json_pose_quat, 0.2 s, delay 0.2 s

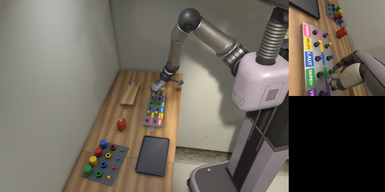R 407 -279 66, 2 -7 -100, 96 28 0, 11, tips 12 22 104, 13 56 106, 5 36 60, -8 34 54. Base. Camera 611 619 889, -11 -74 -66, -98 20 -6
{"arm": {"position": [0.407, -0.279, 0.066], "rotation": [0.029, 0.600, 0.799, -0.022], "gripper": 0.011, "thumb": [0.012, 0.022, 0.104], "index": [0.013, 0.056, 0.106], "middle": [0.005, 0.036, 0.060], "ring": [-0.008, 0.034, 0.054]}, "base": [0.000, 0.000, 0.000]}

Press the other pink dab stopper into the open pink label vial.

{"arm": {"position": [0.448, -0.372, 0.096], "rotation": [0.021, 0.555, 0.831, -0.003], "thumb": [0.012, 0.023, 0.104], "index": [0.012, 0.057, 0.106], "middle": [0.006, 0.036, 0.062]}}
